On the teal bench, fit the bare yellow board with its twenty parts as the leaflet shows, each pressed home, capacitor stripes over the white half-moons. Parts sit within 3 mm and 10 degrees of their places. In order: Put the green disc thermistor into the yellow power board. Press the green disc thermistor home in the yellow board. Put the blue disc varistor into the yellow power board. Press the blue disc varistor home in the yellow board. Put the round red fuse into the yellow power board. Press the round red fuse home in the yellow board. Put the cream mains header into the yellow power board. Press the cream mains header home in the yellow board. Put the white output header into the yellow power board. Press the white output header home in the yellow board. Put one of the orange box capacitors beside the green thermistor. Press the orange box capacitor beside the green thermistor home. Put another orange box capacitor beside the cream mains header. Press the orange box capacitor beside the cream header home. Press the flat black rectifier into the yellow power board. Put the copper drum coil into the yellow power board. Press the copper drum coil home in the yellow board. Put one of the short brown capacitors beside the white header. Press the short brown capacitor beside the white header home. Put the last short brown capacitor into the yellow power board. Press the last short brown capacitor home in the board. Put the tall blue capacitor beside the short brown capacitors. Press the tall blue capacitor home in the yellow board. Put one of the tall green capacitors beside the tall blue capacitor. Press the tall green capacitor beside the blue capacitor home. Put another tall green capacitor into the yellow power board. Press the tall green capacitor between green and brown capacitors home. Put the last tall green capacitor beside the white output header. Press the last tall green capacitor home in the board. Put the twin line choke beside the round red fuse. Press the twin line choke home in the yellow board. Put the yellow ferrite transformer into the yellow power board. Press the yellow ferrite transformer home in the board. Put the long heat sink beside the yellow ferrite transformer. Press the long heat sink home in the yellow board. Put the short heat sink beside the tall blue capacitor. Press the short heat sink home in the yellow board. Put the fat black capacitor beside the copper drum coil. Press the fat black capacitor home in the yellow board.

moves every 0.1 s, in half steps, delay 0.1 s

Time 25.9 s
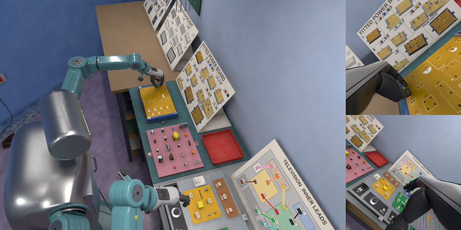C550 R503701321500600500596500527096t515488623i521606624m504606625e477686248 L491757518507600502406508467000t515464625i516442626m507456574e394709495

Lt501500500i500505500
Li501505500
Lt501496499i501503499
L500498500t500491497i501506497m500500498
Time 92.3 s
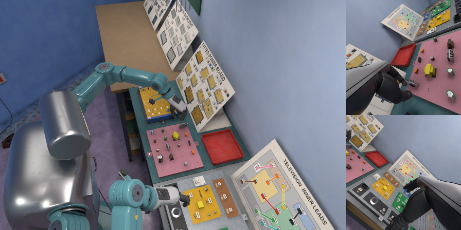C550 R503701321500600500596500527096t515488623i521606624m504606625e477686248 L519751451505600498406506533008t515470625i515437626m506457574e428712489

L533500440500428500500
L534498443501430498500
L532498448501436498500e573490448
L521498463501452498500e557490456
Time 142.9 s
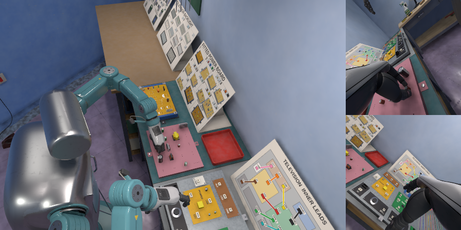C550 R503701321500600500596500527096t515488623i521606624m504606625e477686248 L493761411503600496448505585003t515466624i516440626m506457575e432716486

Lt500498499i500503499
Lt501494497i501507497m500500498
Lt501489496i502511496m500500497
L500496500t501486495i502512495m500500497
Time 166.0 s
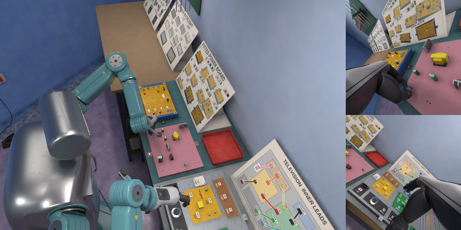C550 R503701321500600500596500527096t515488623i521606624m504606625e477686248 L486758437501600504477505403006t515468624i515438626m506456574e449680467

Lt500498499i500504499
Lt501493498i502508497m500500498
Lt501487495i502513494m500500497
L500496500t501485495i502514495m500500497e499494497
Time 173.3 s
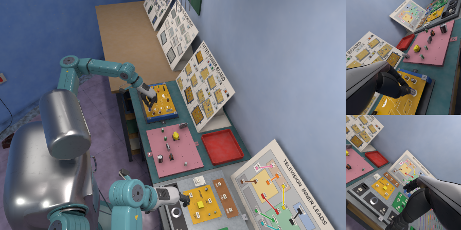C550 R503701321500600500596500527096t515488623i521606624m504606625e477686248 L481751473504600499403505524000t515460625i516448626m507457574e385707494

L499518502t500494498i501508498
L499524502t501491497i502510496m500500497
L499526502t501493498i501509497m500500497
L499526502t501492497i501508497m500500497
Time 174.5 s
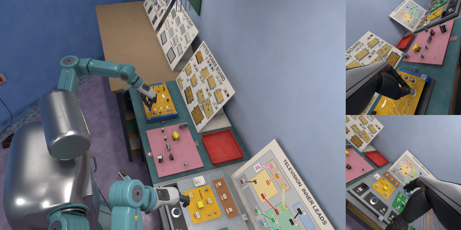C550 R503701321500600500596500527096t515488623i521606624m504606625e477686248 L481751473504600499403504524000t515461624i517451625m507456566e385707494

L513476469500506500500t500508500i498486501m500500506
L525482443500510500500t500510500i498485501m500500506
L539490421500512500500i498485500m500500505e561462503
Re498498499 L547496405501514498500i499493499m500500502e576452499
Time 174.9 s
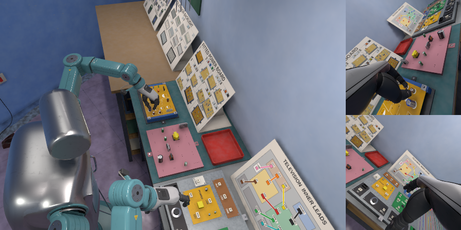C550 R503701321500600500596500527096t515488623i521606624m504606625e477686248 L485747464504600499404504529006t515469624i515439626m507456572e390704494

L550500393501518498500m500500501e590450491
L551500391498518499500e597456484
L548500399498516499500e593462478
L543502410498514499500e584466474
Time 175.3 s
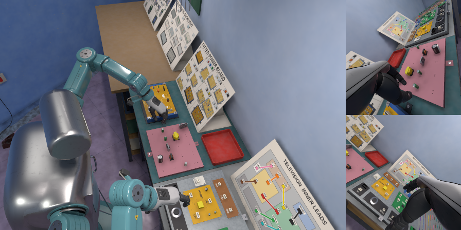C550 R503701321500600500596500527096t515488623i521606624m504606625e477685248 L497747440504600498409504542011t515471624i515435625m507456574e413692491

L534508427498512499500
L524514447498508499500
L514512471499504497500
hold
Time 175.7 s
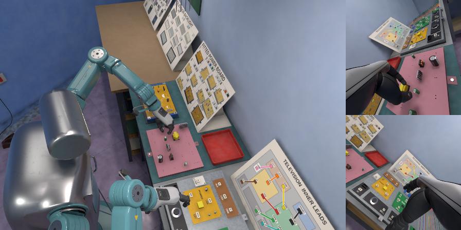C550 R503701321500600500596500527096t515488623i521606624m504606625e477685248 L502749429504600498412505547011t515471624i515435625m507456574e424689488

L501502498
hold
hold
L500518500
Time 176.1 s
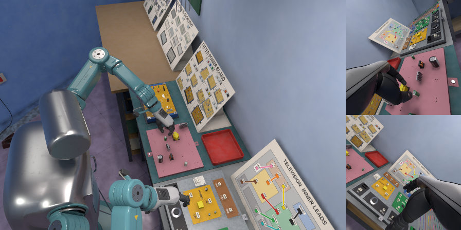C550 R503701321500600500596500527096t515488623i521606624m504606625e477685248 L503749428505600497412506547011t515471624i515435625m507456574e425690487

L497536501
L499542502
L500536500
L500528500
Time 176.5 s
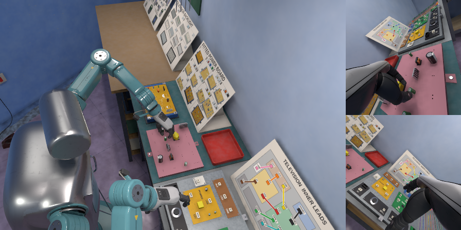C550 R503701321500600500596500527096t515488623i521606624m504606625e477685248 L502756428505600497412505547011t515471624i515435625m507456574e426693488

L500522500
L500512500
hold
hold
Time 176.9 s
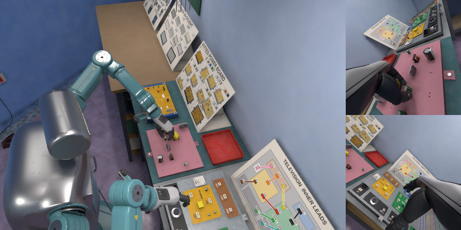C550 R503701321500600500596500527096t515488623i521606624m504606625e477685248 L502759428505600497412506547011t515471624i515435625m507456574e427694488

Lt500497500i500502500
Lt500495500i500504500
hold
Lt500495500i500504500
Lt500496500i500504500
Lt500496500i500504500
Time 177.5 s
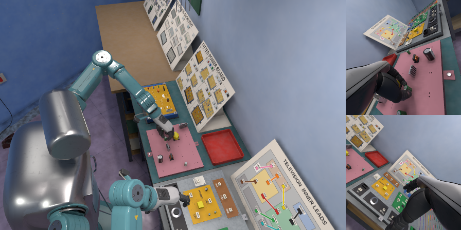C550 R503701321500600500596500527096t515488623i521606624m504606625e477685248 L502759428505600497412506547004t515466624i515438625m507456574e427694488

Lt500499500i500501500
Lt501494498i501505498m500500499
Lt502489496i502510496m500500497
Lt501487495i502512495
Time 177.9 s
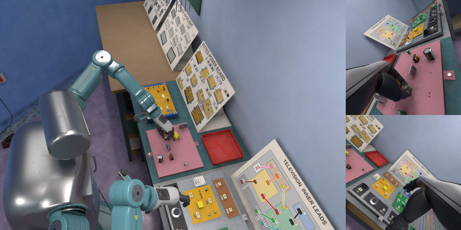C550 R503701321500600500596500527096t515488623i521606624m504606625e477685248 L502759428505600497412506547002t515465625i516440625m507456574e427694488

L500498500t501488496m500500497
L500492500t501488496i502512496m500500497
L500482500m500500497
L500466500m500500497e496478498
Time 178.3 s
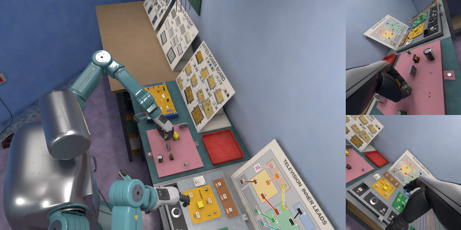C550 R503701321500600500596500527096t515488623i521606624m504606625e477685248 L502759428505600497412506547000t515464624i516441624m507456570e426694488

L500458500
L501470498m500500497
L500488500
L500498500m500500497
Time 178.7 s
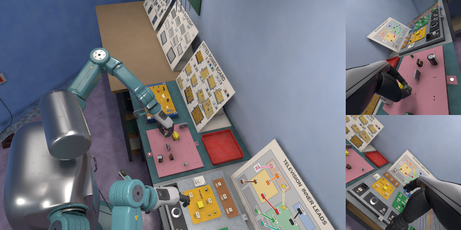C550 R503701321500600500596500527096t515488623i521606624m504606625e477686248 L502752428505600497412506547000t515464624i516441625m507456567e425691487

hold
Lm500499497
L498494510500492500500
L494482526500476500500
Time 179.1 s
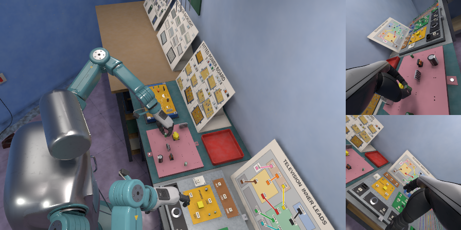C550 R503701321500600500596500527096t515488623i521606624m504606625e477686248 L502751428505600497412506547001t515464624i516441625m507455563e425690487

L486476544500456500500
L480482561500440500500
L477490573502428501500
L477496577502424501500e471500508
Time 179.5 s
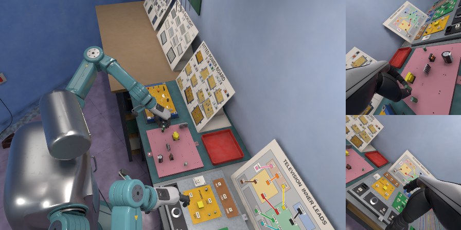C550 R503701321500600500596500527096t515488623i521606624m504606625e477686248 L499748438505600499401506514001t515464624i516441625m507455563e419690490

L479498578500424500500e479498504
L477500577500424500500e486498503
L477500577501424503500
L477502577501424503500
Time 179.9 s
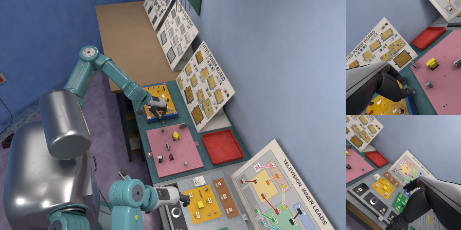C550 R503701321500600500596500527096t515488623i521606624m504606625e477685248 L494747455505600501409505459001t515464624i516441625m507455563e413691491

L480506576502424501500
L478508575502426501500e513494495
L481516563501438503500
L486526544501456503500
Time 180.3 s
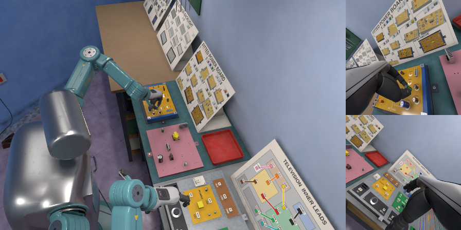C550 R503701321500600500596500527096t515488623i521606624m504606625e477686248 L489748471504600504442505419001t515464624i516441625m507455563e414691491

L493530523502476501500
L497526507
L499518502
L500514500
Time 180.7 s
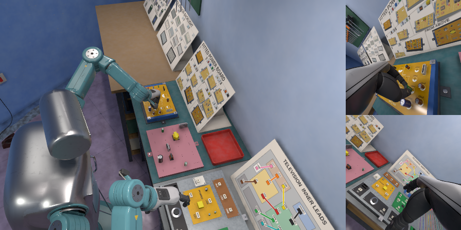C550 R503701321500600500596500527096t515488623i521606624m504606625e477686248 L488754475503600505455505411001t515464624i516441625m507455563e416692491

L500508500
L500506500t502487496
L500506500499500502500
hold
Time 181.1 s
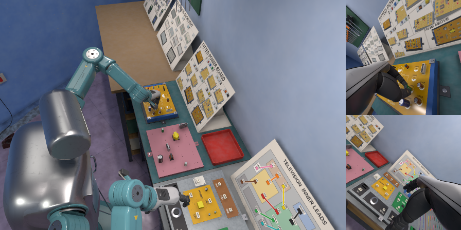C550 R503701321500600500596500527096t515488623i521606624m504606625e477686248 L488754475503600505455506411001t515464624i516441625m507455563e416692491

hold
L500504500500480500500
L500502500500472500500
L502504501499516502500
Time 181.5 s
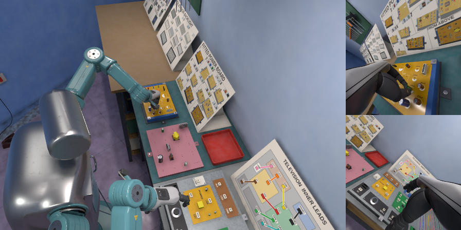C550 R503701321500600500596500527096t515488623i521606624m504606625e477686248 L488754475503600505463506407001t515464624i516441625m507455563e418692490

L500502500499564502500
L497498501500548500500
L498500499501506498500
L503500499500478500500
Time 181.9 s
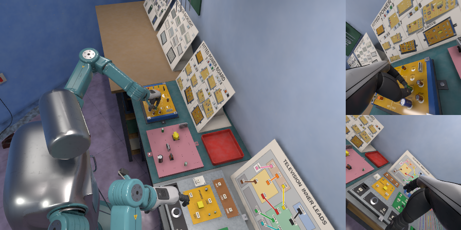C550 R503701321500600500596500527096t515488623i521606624m504606625e477686248 L488755475503600504441505419001t516464624i516441625m507455563e411695492

L500500500500470500500
L500500500500478500500
hold
hold
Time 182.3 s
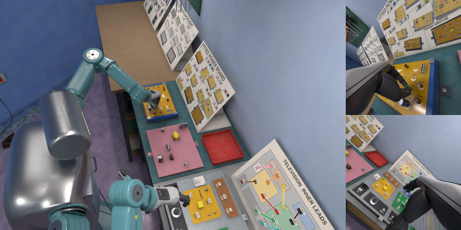C550 R503701321500600500596500527096t515488623i521606624m504606625e477686248 L488755475502600505455505411001t515464624i516441625m507455563e416694491

hold
Lt502491497i501509497
L500502500t500497499i500503499
Lt500501500i500499500
Lt500501500i500499500
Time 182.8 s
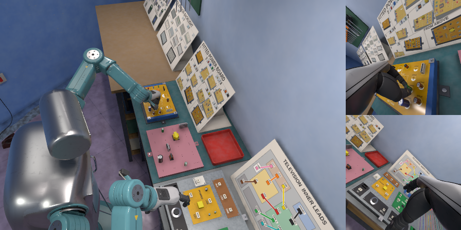C550 R503701321500600500596500527096t515488623i521606624m504606625e477686248 L488755475502600505455505411001t516464624i516441625m507455563e416694491

Lt500502500i500498500
Lt500502500i500498500
hold
Lt500503500m500500502
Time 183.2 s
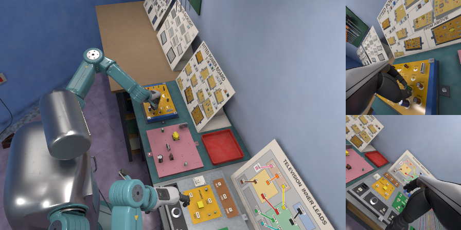C550 R503701321500600500596500527096t515488623i521606624m504606625e477686248 L488755475502600505455505411006t515467624i516438625m507455563e416694491

L500498500m500501505
L502484501500504500500m500503506
L504472502497508501500m499500505
L504476502m499499504
L502490501500502500500i499499500m499499504
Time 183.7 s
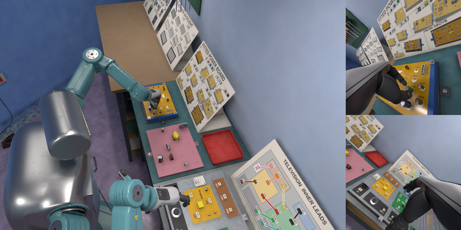C550 R503701321500600500596500527096t515488623i521606624m504606625e477686248 L488752475502600504453505412007t515469624i516437625m507457568e415693491

Lm500500502
Lt500498500i500502500m500501504
Lt500496500i500504500
Lt500496500
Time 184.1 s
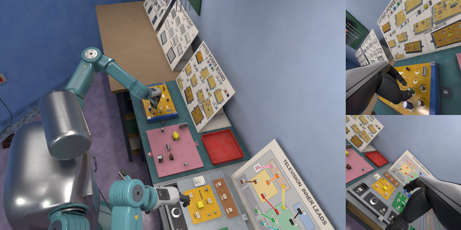C550 R503701321500600500596500527096t515488623i521606624m504606625e477686248 L489751475502600504452505412008t515469624i515437625m506456572e415693491

Lt500496500i500504500
Lt500496500i501504500
Lt500496500i501504500
Lt500496500i501504500
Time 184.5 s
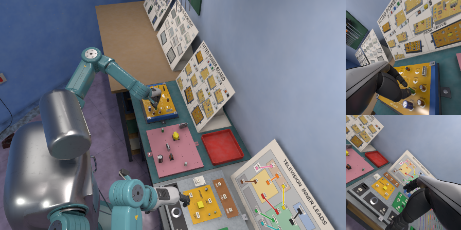C550 R503701321500600500596500527096t515488623i521606624m504606625e477686248 L489751475502600504452505412000t515464624i516442625m506457574e415693491

Lt500496500i500504500
Lt500496500i500504500
Li500504500
Lt500496499i501505499m500500499
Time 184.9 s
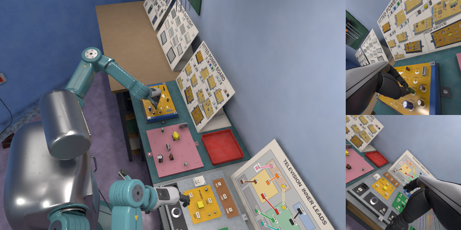C550 R503701321500600500596500527096t515488623i521606624m504606625e477686248 L489751475502600504452505412000t515460624i516446626m506457574e415693491

L500506500t501491497i502510497m500500497
L500514500i501508497
L500516500t500495499i500504499m500500497
L499518502t500494498i501506498m500500497
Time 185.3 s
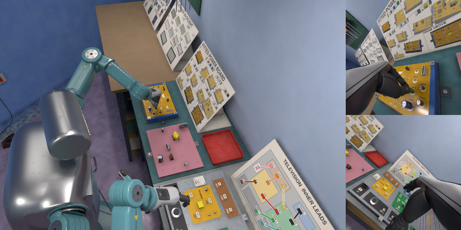C550 R503701321500600500596500527096t515488623i521606624m504606625e477686248 L489752475502600504452505412000t515458624i517448626m506457572e415693491

L499522502t501491497i502510496m500500497
L498526504499500502500t501489496i502512495m500500497
L498526504m500500497
Li502512496m500500497
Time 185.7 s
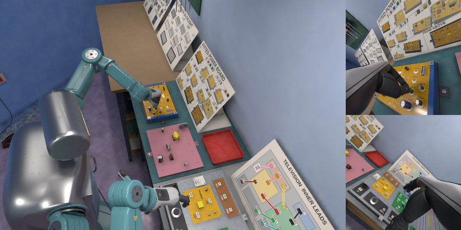C550 R503701320500600500596500527096t515488623i521606624m504606625e477686248 L489752475503600504452505413000t514457624i517447626m506457569e415694491

Lt502490497m500500497
Lm500500497
Lm500499498
L498518506m500499498
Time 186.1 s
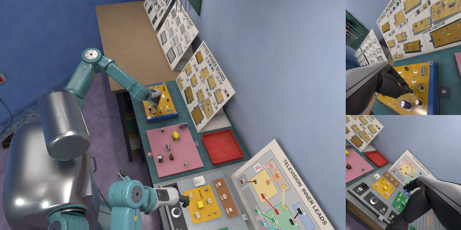C550 R503701320500600500596500527096t515488623i521606624m504606625e477686248 L489752475503600504451505413000t514457624i517447626m506457565e415694491

L498506506m500499499
L500492500499504502500t502492497i502510496
L503480488500512500500t501501499i500500499m500501504
L510476465500530500500t500511500i498490500m500499507
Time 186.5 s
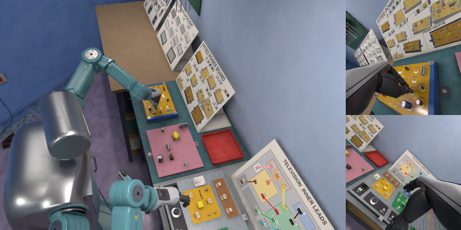C550 R503701321500600500596500527096t515488623i521606624m504606625e477686248 L489752475502600504451504413000t515458624i517448626m506455563e415694491

L517482438500552500500t500514500i497485501m500501510
L522490420500568500500i498489500e498492499
L524496415500576500500e503494497
L525498413501576498500i500499499e508496497
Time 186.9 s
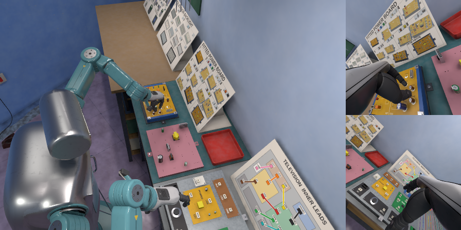C550 R503701321500600500596500527096t515488623i521606624m504606625e477685248 L492748464503600503425504434009t515470624i515436626m506456573e414693491

L525500413499576497500e512502496
L523502423498568499500e512498498
L516506440498554499500
L511508461498534499500
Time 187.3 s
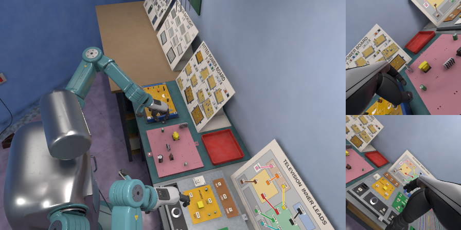C550 R503701321500600500596500527096t515488623i521606624m504606625e477685248 L497748446505600501402505482011t515472624i515435625m506457574e417692490

L505504483498516499500
hold
L500500500
hold
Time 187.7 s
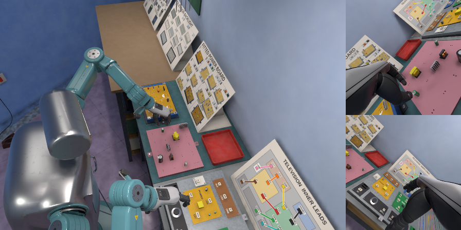C550 R503701321500600500596500527096t515488623i521606624m504606625e477685248 L499749441505600500400505497011t515472624i515435625m506457574e418692490

L500504500
L500520500
L500536500
L500542500
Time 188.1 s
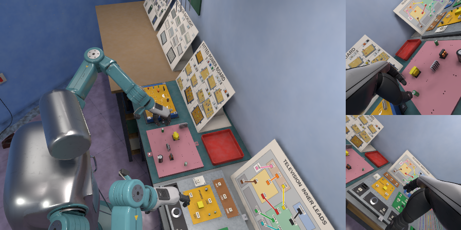C550 R503701321500600500596500527096t515488623i521606624m504606625e477685248 L499750441505600500400505497011t515472624i515435625m506457574e419693490

L500538500
L500528500
L500520500
L500512500
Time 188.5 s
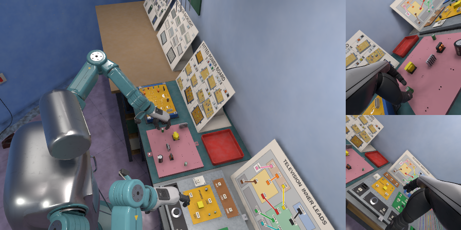C550 R503701321500600500596500527096t515488623i521606624m504606625e477686248 L499758441505600500400505497011t515472624i515435625m506457574e420696490

hold
hold
Lt500497500i500502500
Lt500495500i500504500
hold
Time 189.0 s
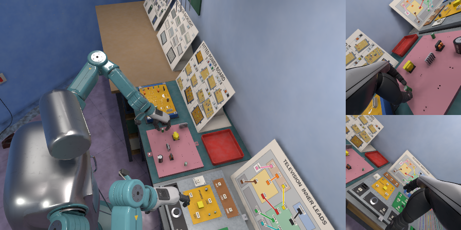C550 R503701321500600500596500527096t515488623i521606624m504606625e477685248 L499759441505600500400505497011t515472624i515436625m506457574e420697490

Lt500496500i500504500
Lt500496500i501504500
Li501504500
Lt500501500i500501500
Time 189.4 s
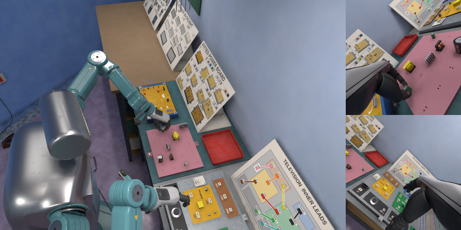C550 R503701321500600500596500527096t515488623i521606624m504606625e477686248 L499759441505600500400505497003t515466624i516440625m506457574e420697490

Lt500496498i500505498
Lt501490497i501509497m500500497
Lt501486496i502512496
Lm500500497
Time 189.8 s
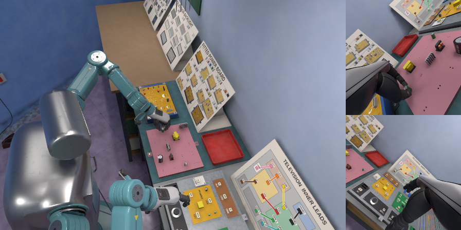C550 R503701321500600500596500527096t515488623i521606624m504606625e477686248 L499759441505600500400505497002t515466624i516442625m506457573e420697490

L500492500i502512496m500500497
L500480500m500500497
L500466500m500500497e497478497
L501458498t502488496m500500497
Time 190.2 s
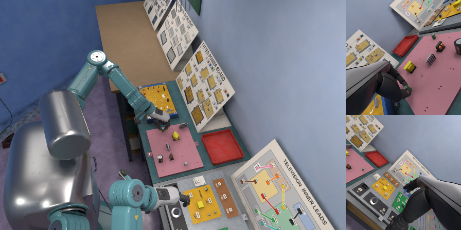C550 R503701321500600500596500527096t515488623i521606624m504606625e477686248 L499758441505600500400505497000t515465624i516442625m506456569e420696490

L499470497
Lm500500497
L499498502
Lm500500497
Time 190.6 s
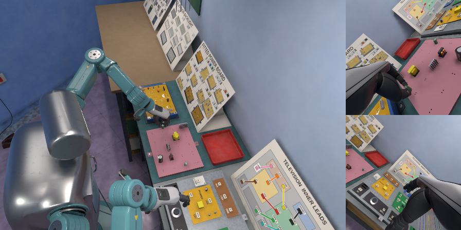C550 R503701321500600500596500527096t515488623i521606624m504606625e477686248 L499752441505600500400505497001t515465624i516442625m506456566e419693490

hold
L501494507500490500500
L500482522500472500500m500499499
L498478536500454500500
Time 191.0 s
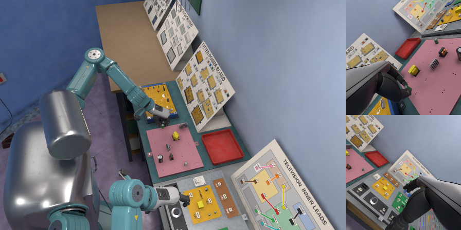C550 R503701321500600500596500527096t515488623i521606624m504606625e477686248 L499751441505600500400505495001t515465624i516442625m507456563e419693490

L497484549500438500500
L499490556502428501500e519482490
L498494558502426501500e524482488
L498498558502426501500e529486486
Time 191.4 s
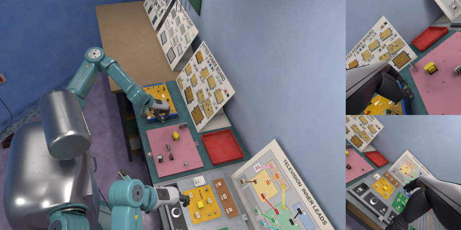C550 R503701321500600500596500527096t515488623i521606624m504606625e477686248 L498748451505600502411505455001t515465624i516442625m507455563e421690489

L498500558502426501500e532488485
L497502559502426501500e535494484
L498502558502426501500e535494482
L498504558500426500500e535498482
